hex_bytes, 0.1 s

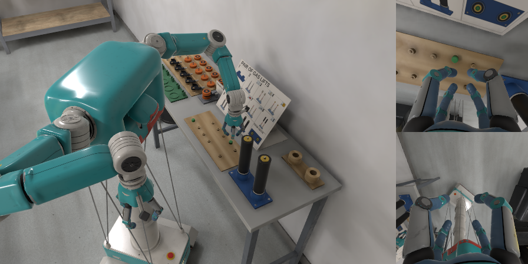R -149 683 451, 0 100 0, -92 0 39, 62, tips 0 -38 123, 38 0 123, 0 38 123, -38 0 123. L 158 1032 1114, 0 100 0, 100 0 -7, 30, tips 0 22 123, 21 0 123, 0 -22 123, -22 0 123. Base. Camera 1120, -1 67 74, 100 1 0

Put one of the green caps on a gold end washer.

80080080080080080081A8008008008008008008008008008008008008537F5880800800800C2F800800800800800800800800800800800800800800800
